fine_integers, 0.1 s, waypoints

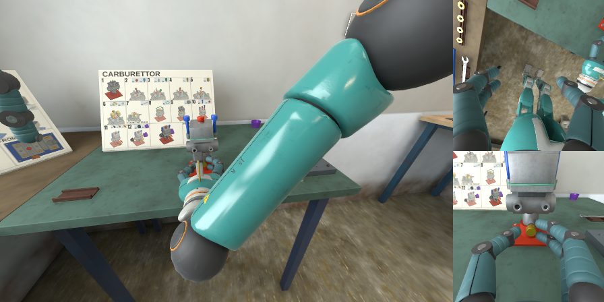R 545 1 52, 99 0 -14, 0 -100 6, 23, tips 0 -21 146, 12 19 147, -12 19 147. L 370 239 221, 0 -1 -100, 35 -94 1, 95, tips 0 56 146, 12 -55 147, -12 -56 147. Base. Head -9 29. Camera 198 -14 282, 87 -13 -48, -15 -99 0
54471,73,5231,23404,637,20328,2287,0,-2061,14562,1152,1929,14679,-1152,1943,14671,36955,23864,22119,30821,5585,50,9458,0,5625,14581,1151,-5534,14664,-1151,-5551,14670,0,0,0,-1498,4999

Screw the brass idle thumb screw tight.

54477,86,5221,23432,594,20334,819,0,-1258,14561,1151,1058,14686,-1152,1164,14676,36975,23832,22034,30883,5441,-2,9461,0,5636,14580,1152,-5518,14678,-1151,-5586,14660,-23,2,0,-1472,4990
